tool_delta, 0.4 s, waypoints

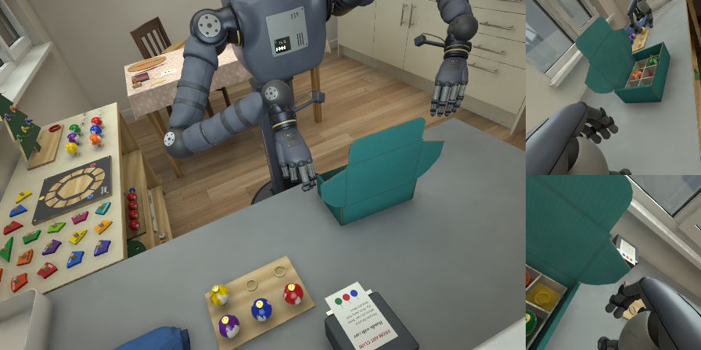R 16 515 557, 2 100 -6, 23 -6 -97, 32, tips 15 23 125, 24 70 125, 7 70 125, -10 40 66, -21 39 59. L 431 505 783, -9 98 -15, 48 17 86, 50, tips 15 -14 124, 22 -80 125, 4 -79 125, -13 -80 121, -28 -82 109. Base. Camera 1410, -12 65 75, 98 17 0

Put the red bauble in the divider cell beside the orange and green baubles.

R425611509499499514501t500500500i500500500m500500500r500500499l500500500 L500500500t500500500i500500500m500500500r500500500 B500500500
